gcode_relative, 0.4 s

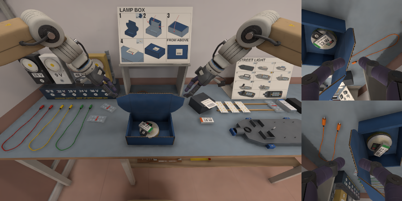R 538 -171 1043, 22 41 -89, -94 34 -8, 21, tips 0 -19 146, 0 19 146. L 537 174 1044, 23 -40 -89, 93 35 8, 21, tips 0 19 146, 0 -19 147. Base. Head 0 41. Camera 108 0 1369, 75 0 -66, 0 -100 0

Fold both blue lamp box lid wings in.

T1 G91 G1 X8.2 Y-1.1 Z-14.2 A0.2 B4.2 C6.0 S21.6
T2 G91 G1 X7.8 Y2.0 Z-13.9 A0.1 B3.9 C-5.5 S21.2
